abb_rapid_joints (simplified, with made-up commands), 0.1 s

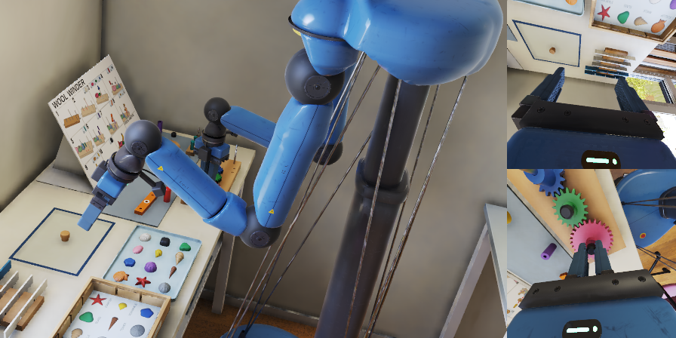R joints 4 -14 115 0 -101 -74, 348 -233 73, 0 0 -100, -94 34 0, 17. L joints 13 2 129 6 -106 -10, 482 285 248, 43 0 -90, 0 100 0, 94. Torso joints 706. Base. Camera 31 1371 1071, 10 -86 -50, -97 -20 15
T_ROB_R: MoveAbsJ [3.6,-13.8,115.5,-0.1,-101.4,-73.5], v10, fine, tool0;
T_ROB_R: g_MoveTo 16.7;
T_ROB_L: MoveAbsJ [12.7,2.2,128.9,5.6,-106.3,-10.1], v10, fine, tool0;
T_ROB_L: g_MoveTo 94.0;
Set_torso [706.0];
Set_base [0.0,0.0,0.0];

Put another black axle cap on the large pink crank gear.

T_ROB_R: MoveAbsJ [3.6,-13.9,114.2,-0.2,-100.0,-73.5], v60, fine, tool0;
T_ROB_R: g_MoveTo 0.0;
Set_base [-0.1,0.1,0.0];
